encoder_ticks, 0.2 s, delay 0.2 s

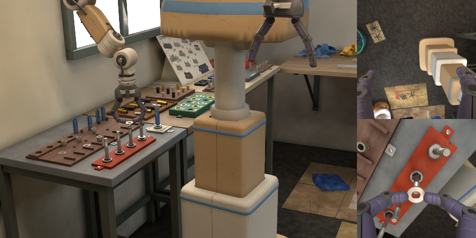R joints 30 72 -116 121 -7 -46 -24, 55 -375 88, 0 0 -100, -61 79 0, 21, tips 0 -20 130, 0 18 130. L joints 117 48 -102 133 -84 19 -95, 294 285 415, 0 0 -100, 0 -100 0, 126, tips 0 75 146, 0 -74 147. Torso joints 731. Base. Camera 1383 713 641, -79 -53 -30, -54 84 -3
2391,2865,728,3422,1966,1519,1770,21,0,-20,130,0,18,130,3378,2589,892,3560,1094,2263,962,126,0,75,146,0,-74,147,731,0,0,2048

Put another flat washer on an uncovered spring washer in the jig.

2384,2854,727,3408,1976,1522,1767,6,0,-16,128,0,13,128,3378,2589,892,3560,1094,2263,962,126,0,75,146,0,-74,147,731,0,0,2048
